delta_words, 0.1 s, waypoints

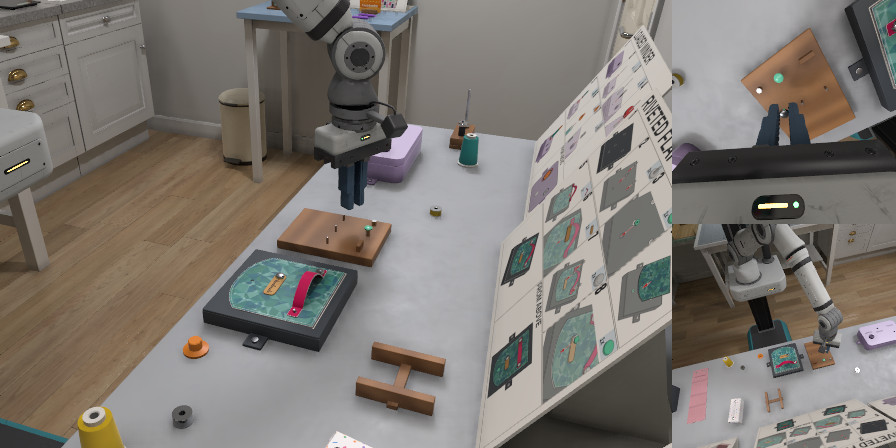R 32 404 794, 1 100 2, -76 2 -65, 11. Camera 472, 1 49 87, 100 -2 0

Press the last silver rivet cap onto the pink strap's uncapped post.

R left 25 up 3 near 78 cw 21 close 5
